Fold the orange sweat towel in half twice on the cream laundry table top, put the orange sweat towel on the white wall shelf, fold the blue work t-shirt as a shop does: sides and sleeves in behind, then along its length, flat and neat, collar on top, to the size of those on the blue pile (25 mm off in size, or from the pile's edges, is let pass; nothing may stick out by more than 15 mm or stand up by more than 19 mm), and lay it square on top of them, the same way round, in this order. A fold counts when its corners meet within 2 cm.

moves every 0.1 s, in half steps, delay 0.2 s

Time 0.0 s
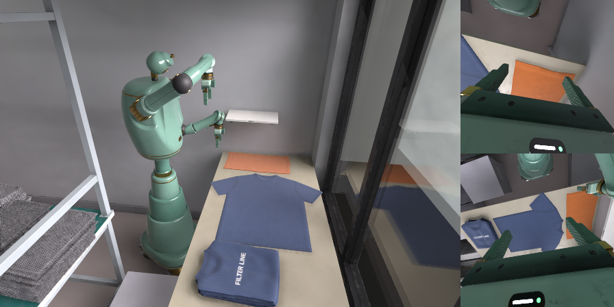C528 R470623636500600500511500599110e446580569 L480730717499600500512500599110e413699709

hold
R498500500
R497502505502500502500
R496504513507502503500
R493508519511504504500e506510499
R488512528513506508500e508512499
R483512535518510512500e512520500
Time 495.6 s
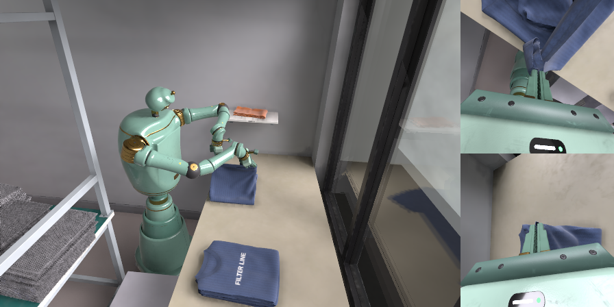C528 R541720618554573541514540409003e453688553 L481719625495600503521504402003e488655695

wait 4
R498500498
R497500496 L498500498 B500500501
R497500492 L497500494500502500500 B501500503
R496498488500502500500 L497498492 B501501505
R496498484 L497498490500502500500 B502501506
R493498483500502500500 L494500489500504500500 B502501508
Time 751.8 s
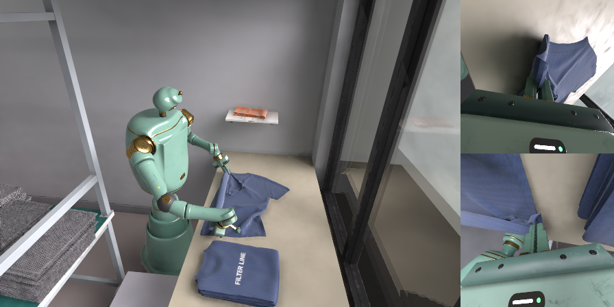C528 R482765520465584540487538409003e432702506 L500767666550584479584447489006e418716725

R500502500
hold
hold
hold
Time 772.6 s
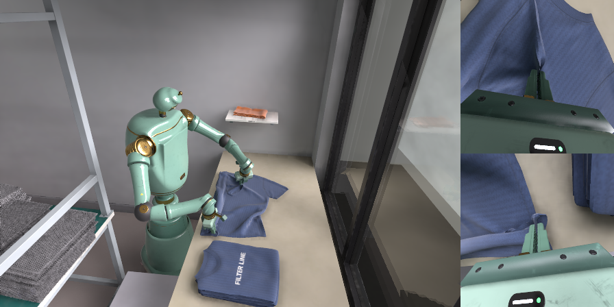C528 R481765522512598513478515404004e405709495 L521764635488590542596499530004e494703676

R498476500512500498500 L495476507498506500500
R498474500512500496500 L495476507498506500500
R496474501512500496500 L493478507498506500500
R496474501512500498500 L491478507e509476517
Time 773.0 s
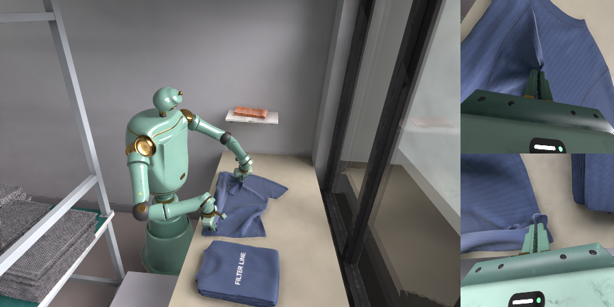C528 R481759522514596522479525406004e403706493 L520758637490591540597500525004e495700680

R496474501512500498500 L493478507500504500500
R496478501510500499500 L495482507498504500500
R496484501508500499500 L495488505498504500500
R498488500506500497500 L497490505
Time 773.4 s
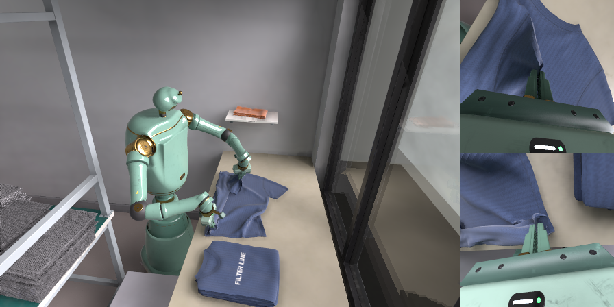C528 R480755522515595529479532408004e401704491 L518755638491591540597500522004e496696683

R498494500
hold
L498500500
hold
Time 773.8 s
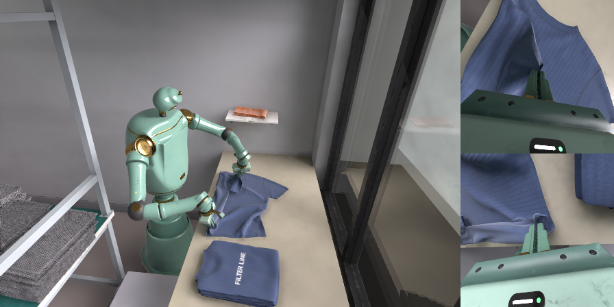C528 R480753522517594531479534408004e400703491 L518754638492591540598500521004e497695684

hold
hold
hold
hold
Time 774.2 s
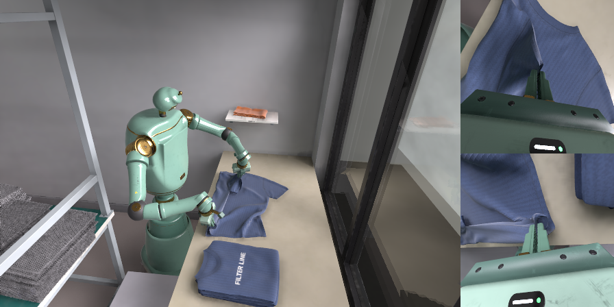C528 R480753522517594531479534408004e400704491 L518754638492591540598500521004e497695684

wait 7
R498492500502498500500 L498494500498504502500
R498484500 L496486503496508503500
R498474502504500499500 L497478505495510505500
R498468502506500499500 L495474505495512507500
R498460502506500499500 L492470503493516509500e509472517
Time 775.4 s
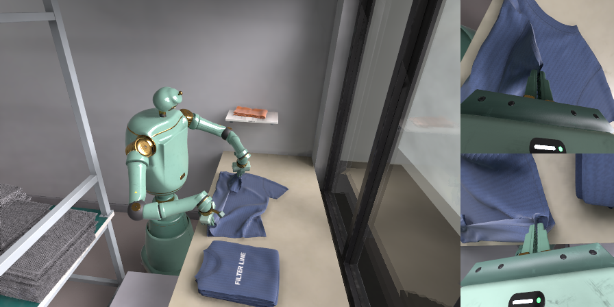C528 R480750522517593533480536409004e400702490 L517751639491592538599502517004e497694686

R500456502508500499500 L492468503491518509500e509470519
R503454504508500499500 L495466505491518509500e505478520
R502454502506500499500 L495468505493516509500e500484516
R505456503506500499500 L495470505493516509500
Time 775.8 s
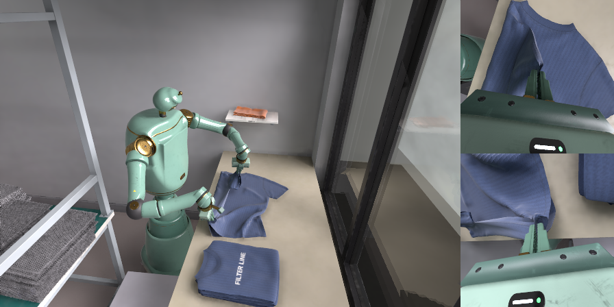C528 R480741523518591538480541411004e400699488 L516744640490594534600509504004e498689690

R510456503508500499500 L495472505493516507500
R512462502506500499500 L495476505493514507500
R512466502506500497500 L496478503495512507500
R508474503 L498484502497508505500e505482507
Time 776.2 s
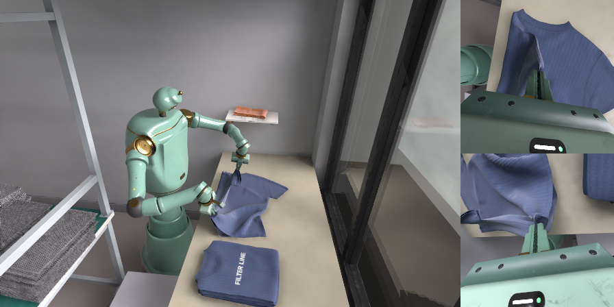C528 R482732523518589542480545413004e402695486 L515739641488595530599515491004e498686693

R504482501502498500500 L498490500498504502500e505482505
R502490502 L498494500498502502500
hold
hold
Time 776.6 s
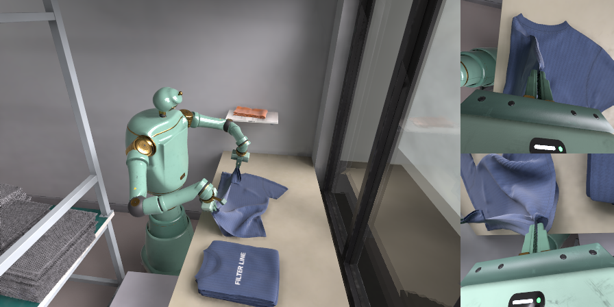C528 R484728524519588543481547414004e404694486 L515736641487595528598517487004e499683694

hold
hold
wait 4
R496500501 L492496501502502502500
R494502501 L486492504
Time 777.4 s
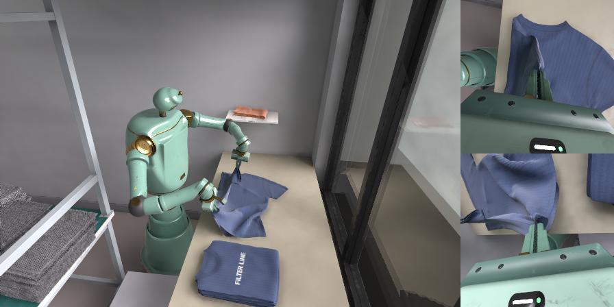C528 R484728524519588543481547414004e404694486 L515736641487595528598517487004e499683694

R488506502 L478486503505502503500
R484508502500498502500 L472484504507500507500
R482510501498498502500 L467480507507500509500
R478514503498498502500 L461478508507502509500e508460501
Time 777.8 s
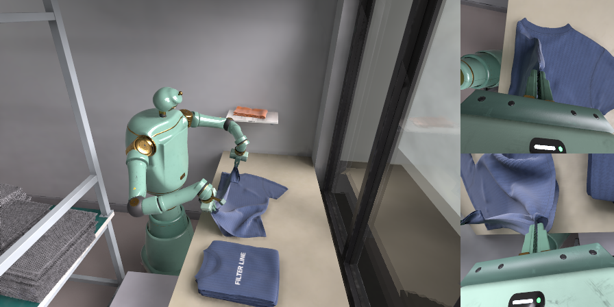C528 R481730524518588544481547414004e402694486 L511734641485594532597521486004e500680694

R477514505 L459478508509502509500
R476514503498498502500 L459478508510502511500
R474516504498496502500 L458476506508502511500e507460495
R474516504500496502500 L461476508507502509500
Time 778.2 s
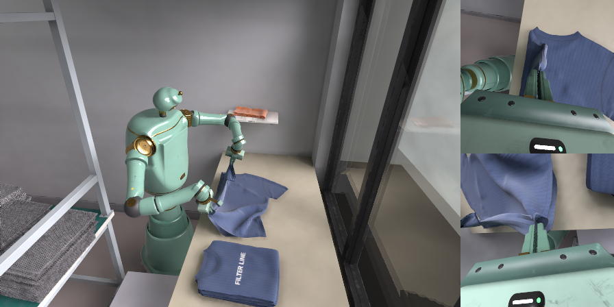C528 R477733525516589543481545413004e398695485 L502729643479590538595528486004e501672694

R474516504500496502500 L461478508507502509500
R472516504498496502500 L459478508508502511500
R472518504499496504500 L459478508508502511500e503466493
R472518504499496504500e482506503 L458480506507502509500e503466492
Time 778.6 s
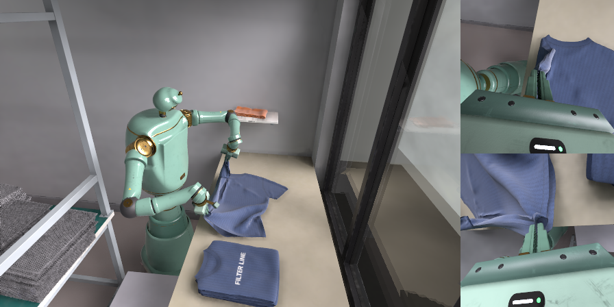C528 R471737526514589543483545412004e394695485 L494725645474586543593535487004e502665693

R470518504498496502500 L458480506507500509500
R471520506500494502500 L458482506505500509500
R471520506501494504500 L459484508505502507500
R470520504499496504500 L459486508505502507500
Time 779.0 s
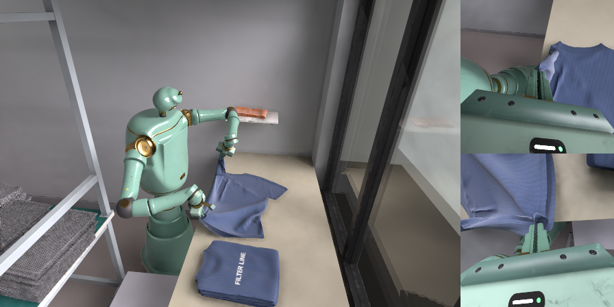C528 R465741527510590543486544411004e390696485 L485720646469582547590541488004e502660691

R472518504498496502500 L460488506505502507500
R476514503498496502500 L466490505
R482510503498496502500 L474492504503500504500
R488508502 L482496503
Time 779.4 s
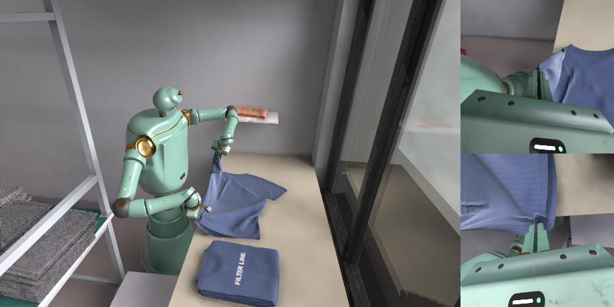C528 R459745528507591542487543410004e386695485 L477718648467580550588545488004e503658690

R494504501500500502500 L490498501
L496498501500500502500
hold
hold
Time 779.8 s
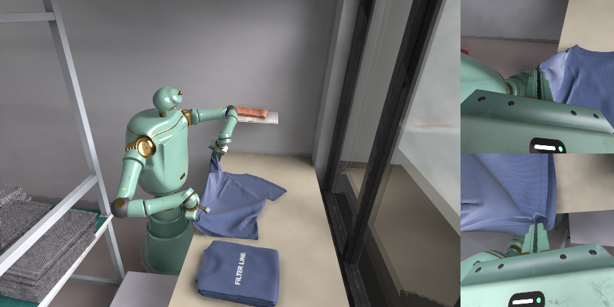C528 R458746528506591542487542410004e385695485 L474717648465579551588547488004e503657690

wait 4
R500500500 L504504499
R502502500500498502500 L510510499
R504506499 L518516497498500500500
R506506499501498504500 L524520497
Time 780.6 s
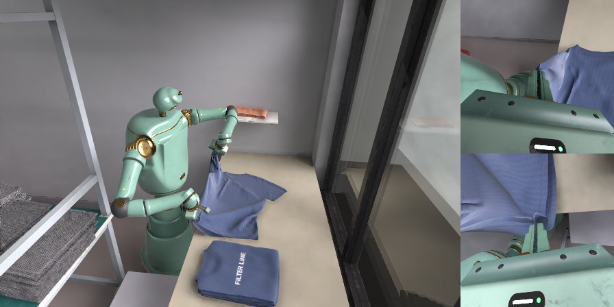C528 R458747528505591542488542410004e386695485 L475718648465579551588547488004e503658690

R508508499501498504500 L529524494498498500500
R510508497501498504500 L531528493
R510508497501496506500 L533528493498500498500
R510510497501496506500 L533530493496500499500e500530498
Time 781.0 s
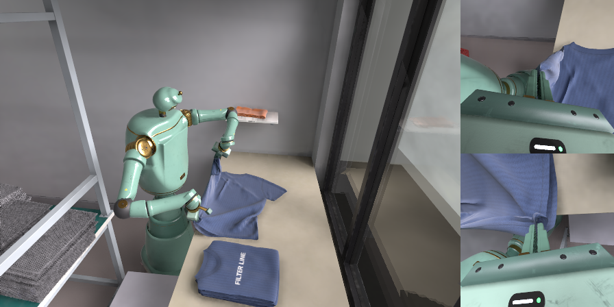C528 R460748528502590542488542410004e389697486 L480723646464579550587547488004e503662690

R510510499501498506500 L533530493496498501500e498534502
R510510499499498504500 L534530495
R510510497499498504500 L533530493496498499500
R510510497501498506500 L531532493494498499500
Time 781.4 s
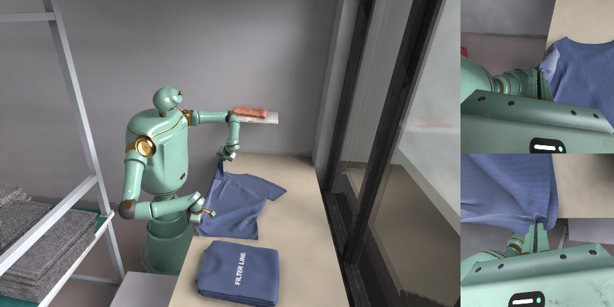C528 R462751527497590543488542410004e393699487 L488730645463580548587547488004e503668689

R512510496501496506500 L531532493494498499500
R512510498499496506500 L533532493494498499500
R512512498499498506500 L531532493494496499500
R512510496499498506500 L531532491494496499500
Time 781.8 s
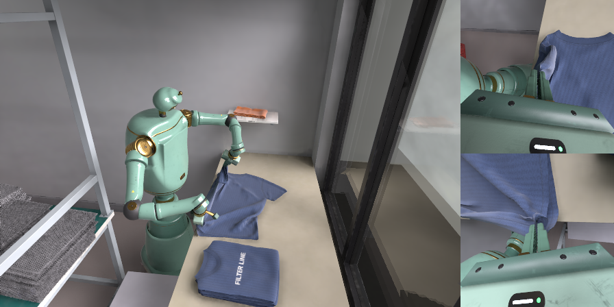C528 R464753526492590543488542410004e398701489 L495737643463582544588547488004e502674688

R512510496499496506500 L531532491492498499500
R514510496501496506500 L531532491492498499500
R512512498501498506500 L531532493493496497500
R512512498499498506500 L531532493493496497500
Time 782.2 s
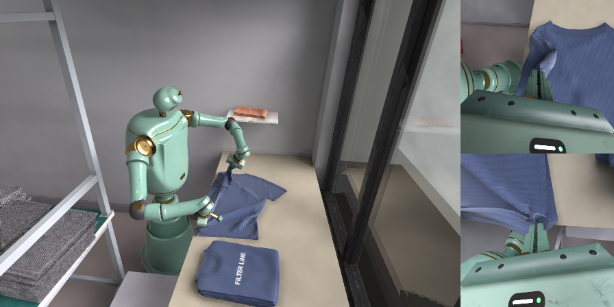C528 R467756525487590542488541410004e404702491 L502744641461583539588546488004e502680687

R512512496499496506500 L531532493492496499500
R512512496499496506500 L533532493492498499500
R512512498497498507500 L533532491492498499500
R512510496497498508500 L531530491492496499500
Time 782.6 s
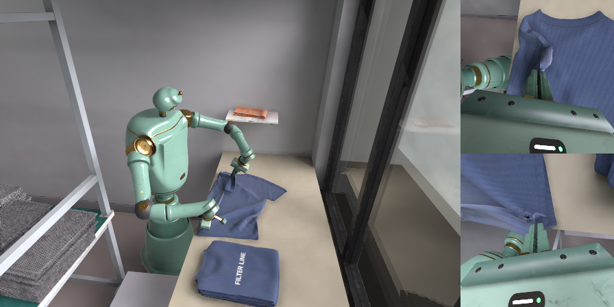C528 R470759525481589542488540409004e409704493 L510752640460586533588546488004e501685684

R512510496499496508500 L531530493492496497500
R512512496499496506500 L533530493492496497500
R512510498499498506500 L529528492494498499500
R510510499499498506500 L525524494494498499500
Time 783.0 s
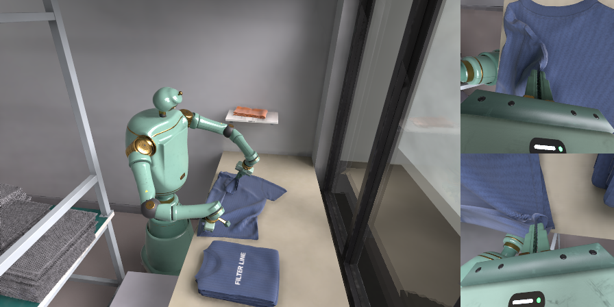C528 R473761524475588541488539409004e415704496 L516758638460587527589545488004e499690680

R508506497 L520518495
R504504499498500502500 L512512496496498499500
L506504497
hold
